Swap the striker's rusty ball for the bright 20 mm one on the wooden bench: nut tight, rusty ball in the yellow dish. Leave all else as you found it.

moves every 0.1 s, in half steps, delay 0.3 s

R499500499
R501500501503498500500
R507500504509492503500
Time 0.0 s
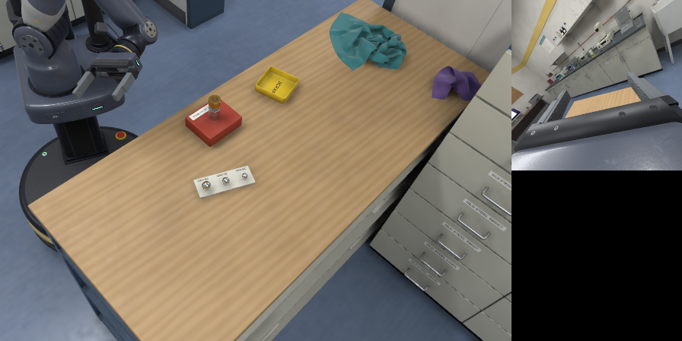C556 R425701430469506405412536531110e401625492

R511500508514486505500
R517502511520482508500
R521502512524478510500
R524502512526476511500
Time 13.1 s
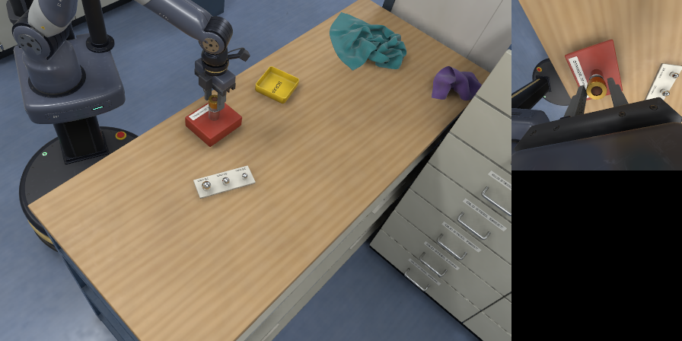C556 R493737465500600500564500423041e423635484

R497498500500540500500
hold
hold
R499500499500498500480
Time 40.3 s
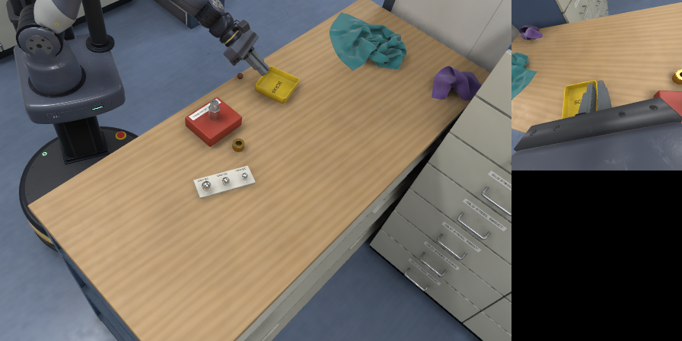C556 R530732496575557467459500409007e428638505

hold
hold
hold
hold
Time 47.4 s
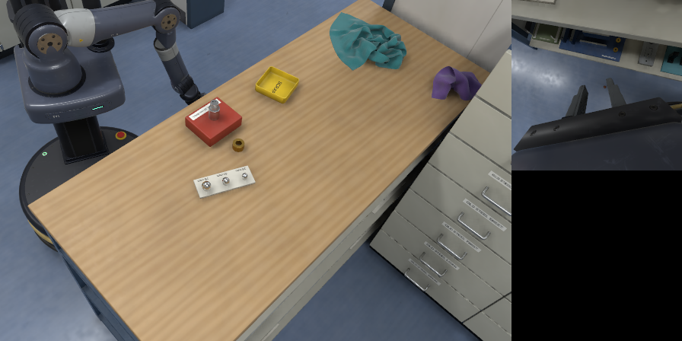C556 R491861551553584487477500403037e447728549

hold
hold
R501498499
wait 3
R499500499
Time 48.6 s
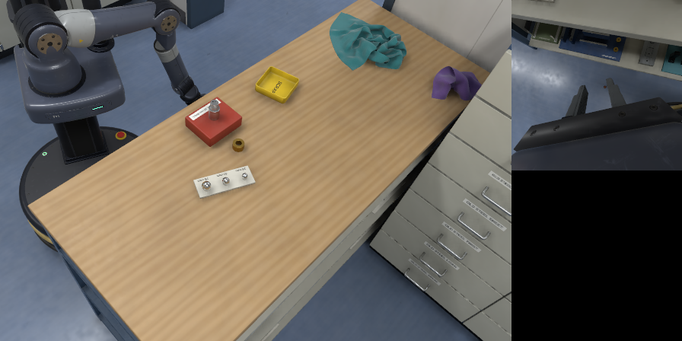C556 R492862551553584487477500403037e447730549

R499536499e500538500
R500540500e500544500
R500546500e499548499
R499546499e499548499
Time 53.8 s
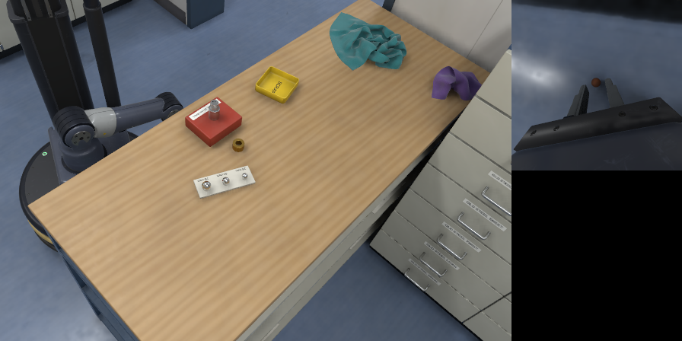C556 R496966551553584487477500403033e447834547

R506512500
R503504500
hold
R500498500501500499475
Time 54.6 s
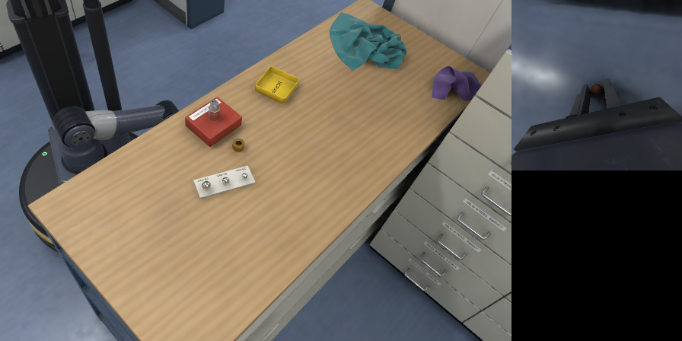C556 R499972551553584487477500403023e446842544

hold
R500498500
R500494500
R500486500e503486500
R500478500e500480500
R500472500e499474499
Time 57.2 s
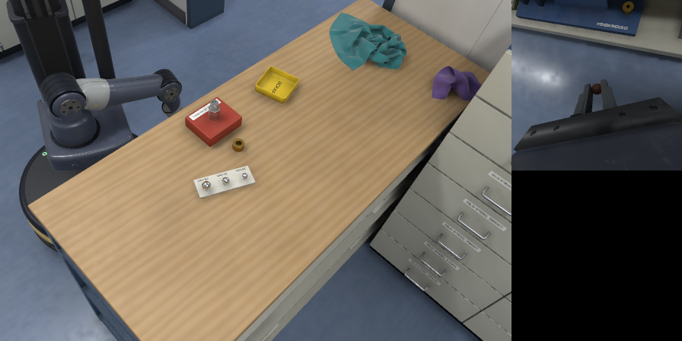C556 R499931551553584488477500403018e447802544

R499460499e500462500
R500460500e500462500
R500464500e499466499
R499460499e500462500
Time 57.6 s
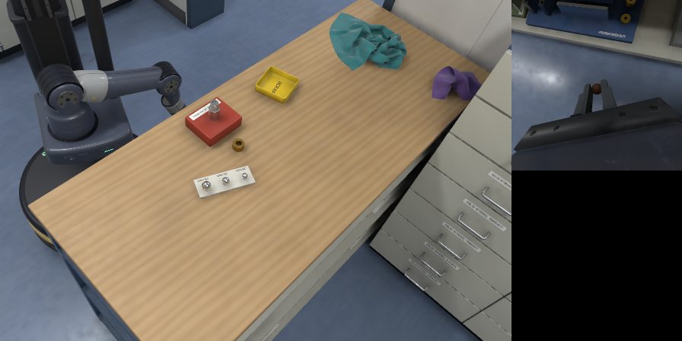C556 R499922551553584488477500403018e447793544

R499458499e500460500
R500458500e500462500
R499462499e499464499
R500460500e499462499
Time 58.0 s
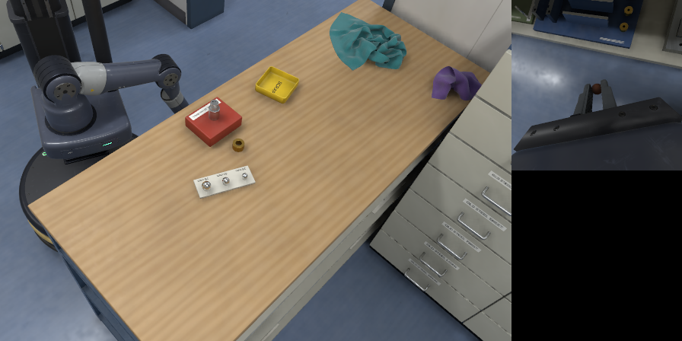C556 R499913551553584488477500403018e447784544

R500456500e500458500
R500456500e500458500
R500456500e500458500
R499458499e500460500
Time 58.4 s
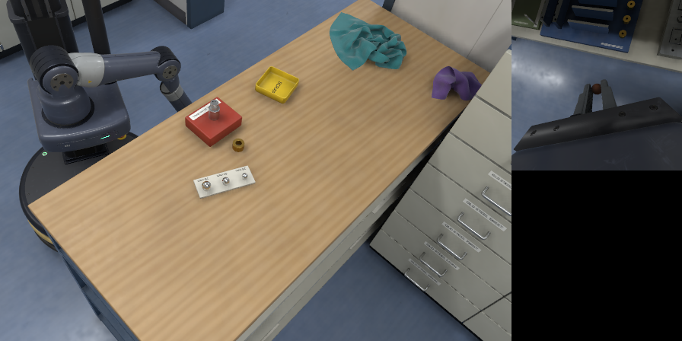C556 R499904551553584488477500403018e447776544

R499460499e500462500
R500460500e500462500
R500462500e500464500
R499462499e500464500
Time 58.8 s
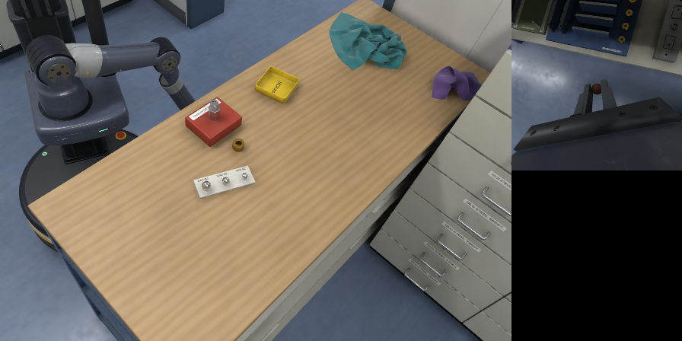C556 R499896551553584488477500403018e447766544

R499462499e500464500
R500462500e500464500
R499464499e499466499
R499462499e499464499
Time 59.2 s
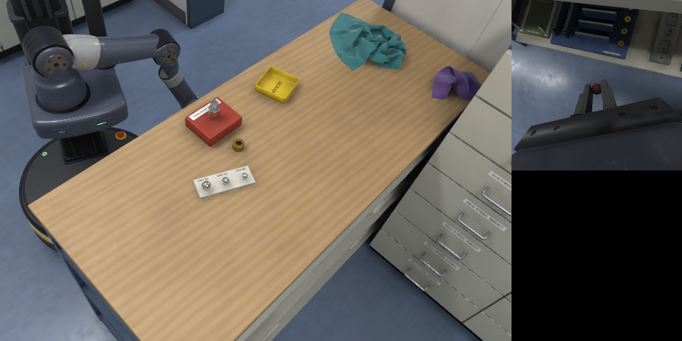C556 R499887551553584488477500403018e447758544

R499460499e499464499
R500464500e497468497
R500470500e497474497
R499478499e499480499
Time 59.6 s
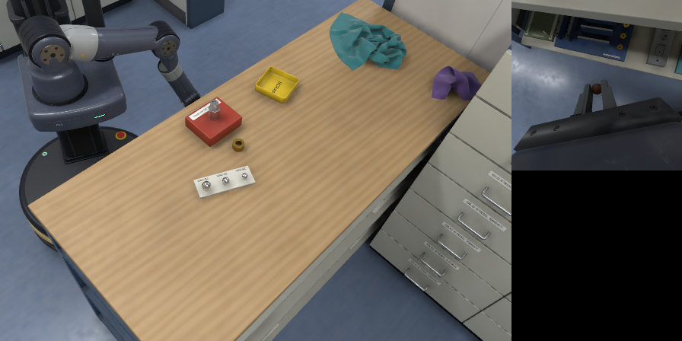C556 R499878551553584488477500403018e447750544

R499484499e500486500
R499490499
hold
hold
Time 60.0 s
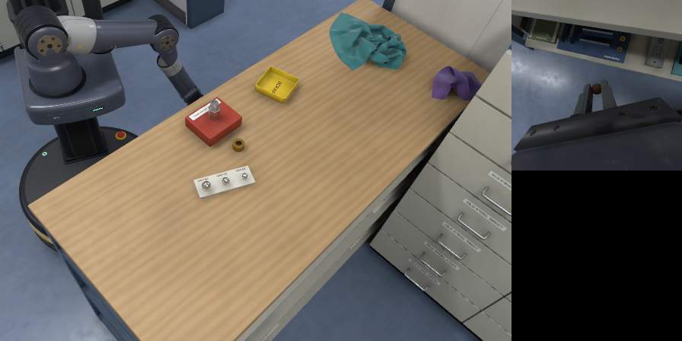C556 R499873551553584488477500403018e446744544

R500496500
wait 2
R499480499
R499460499499500499500
R501434499499502496500
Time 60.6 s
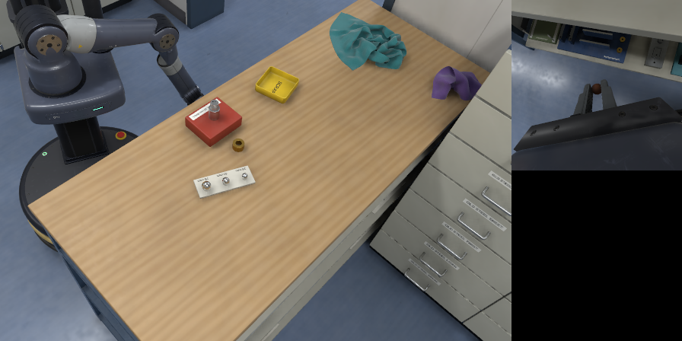C556 R499872551553584487477500403018e446743544

R501412499498502493500
R500396500497502492500
R499388499497502492500
R500386497497502492500
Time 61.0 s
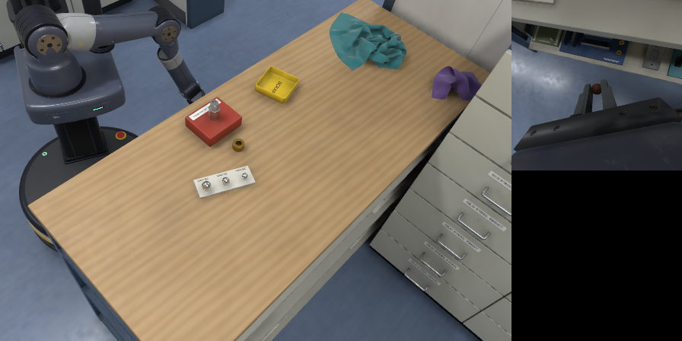C556 R499864551555583487476500403018e448734546

R500388497497502492500
R501388499497502492500
R501388499497502492500
R499388499497502492500
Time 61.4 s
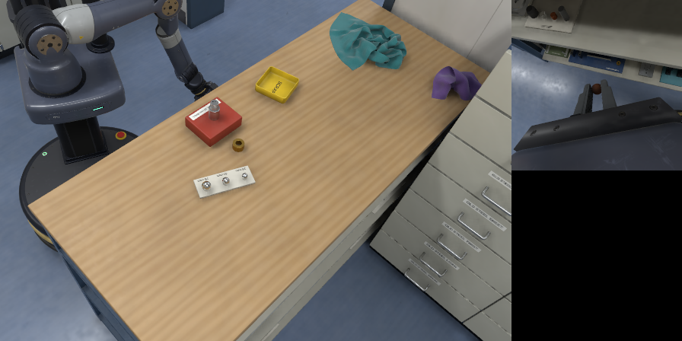C556 R499840551560579485476500403018e449712549

R499388499497502492500
R501388499497502492500
R501388499497502492500
R500386500497504492500
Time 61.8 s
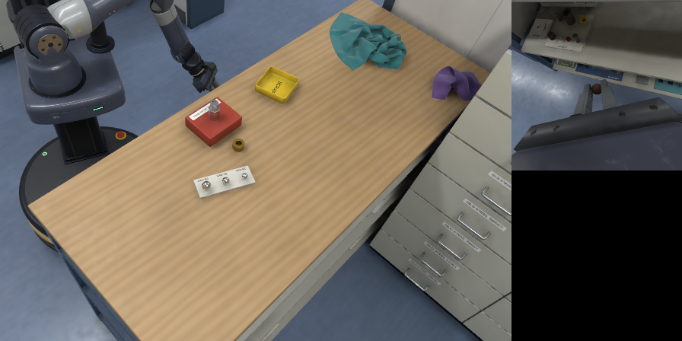C556 R499818551564575483475500403018e445690549

R499386499497504492500
R501384496497502492500
R504386496497500492500
R508388491497502492500
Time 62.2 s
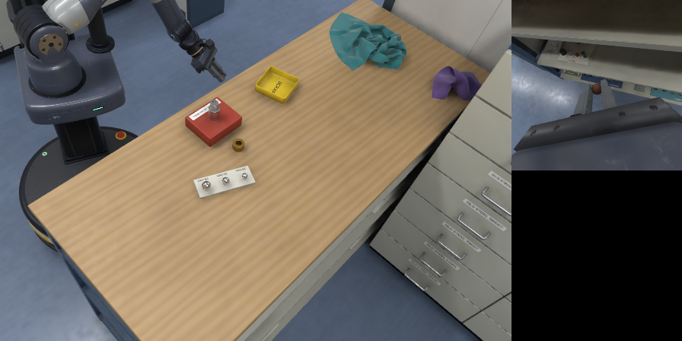C556 R499791551569570481473500404018e438670546

R515390484498502490500
R525392474498502490500
R535400464497502492500
R550412451497502492500
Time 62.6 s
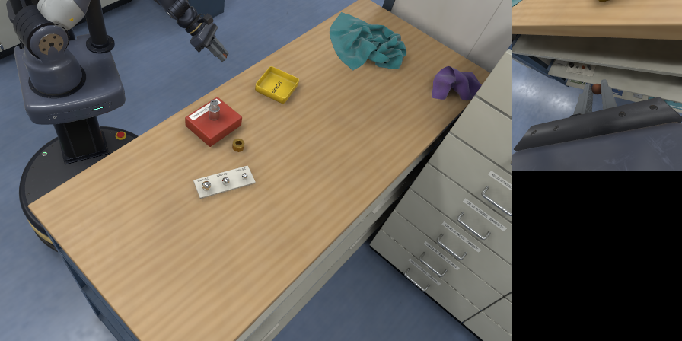C556 R500769550572566479472500404018e428652539

R561426440497502492500
R571448433498502490500
R574466427498502490500
R578484423
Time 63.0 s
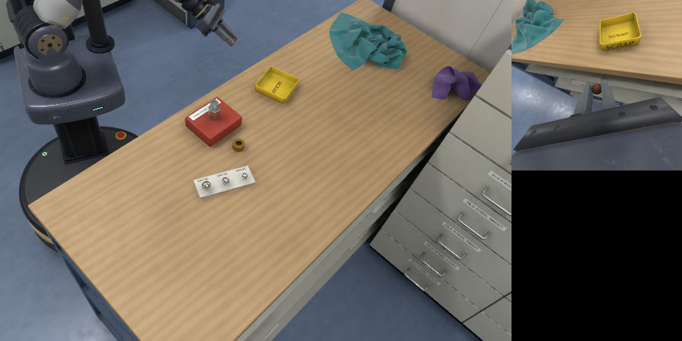C556 R508744542576560476471500404018e422641528

R578498423497500497500
R578508423
R575520425
R561534440501500499500
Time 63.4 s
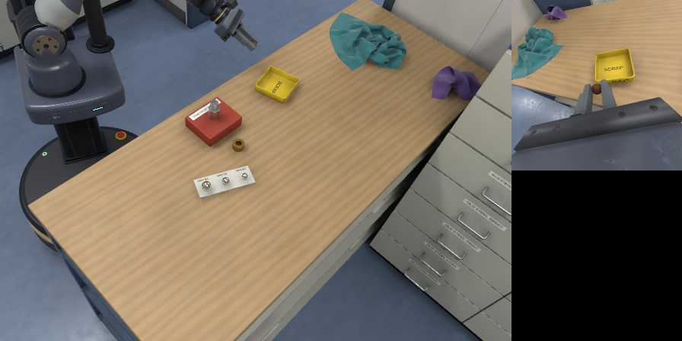C556 R524736527579556475469500405018e426641519

R546548453
R525546474
R508536491
R499518499
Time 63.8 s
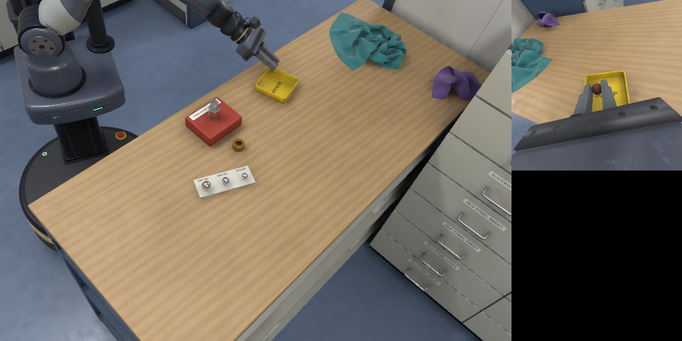C556 R541741512579555474469500405018e437648512

R497506500
hold
hold
hold
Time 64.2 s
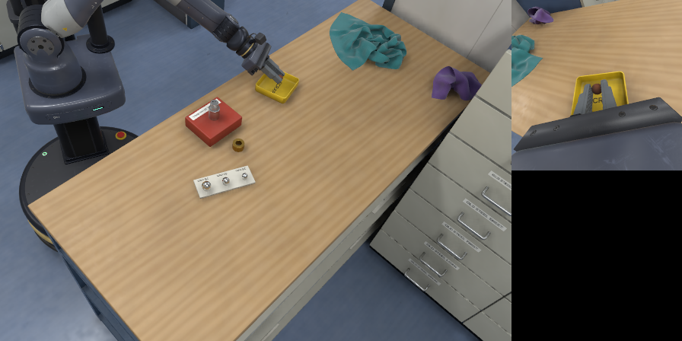C556 R545749508580555474469500405018e443654511

hold
R497512500
R497528500
R499534499
R499530499
R497522500
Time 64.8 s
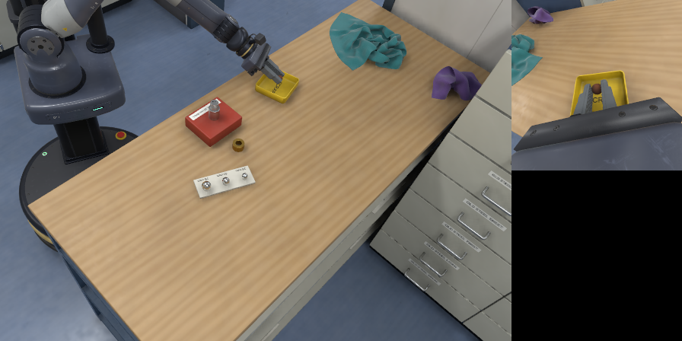C556 R544750508579555474469500405018e443655511

R497514500
hold
hold
R499500499
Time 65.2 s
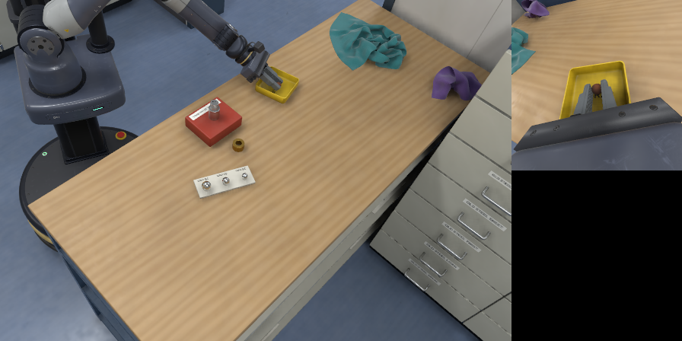C556 R544757508580555474469500405018e447659512

hold
R499500499500500500514
hold
hold
hold
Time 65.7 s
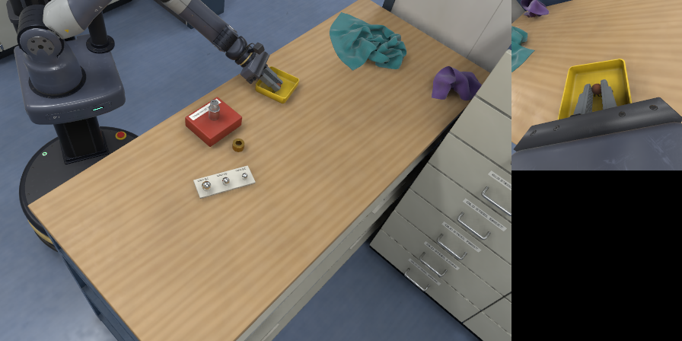C556 R544758508580555474469500405018e447659512

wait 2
R499482499
R497460497500504500500
R491434483500510500500
R481420465501514501500
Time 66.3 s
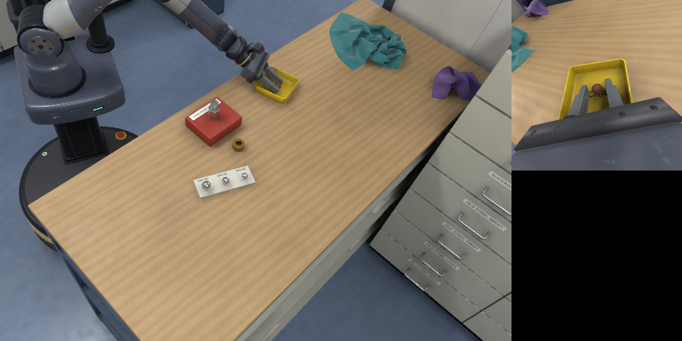C556 R544758508580555474469500405032e447659512

R470426442501516501500
R461442426500516500500
R456458413500518500500
R453468407500518500500
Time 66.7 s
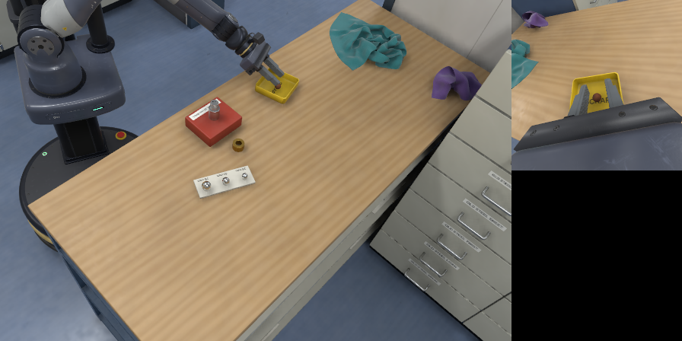C556 R543745504578555469463500407032e441651510

R452478406500518500500
R452484403500518500500
R452488403499518501500
R451492405501518501500
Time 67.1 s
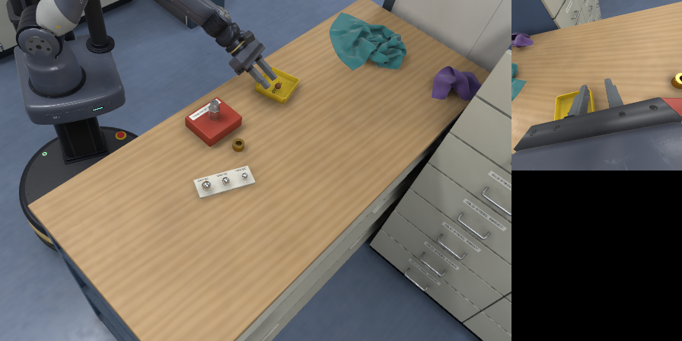C556 R533735486573556460452500412032e432642503

R452494406501518501500
R451496405499518501500
R451500405500518500500
R451504405500518500500
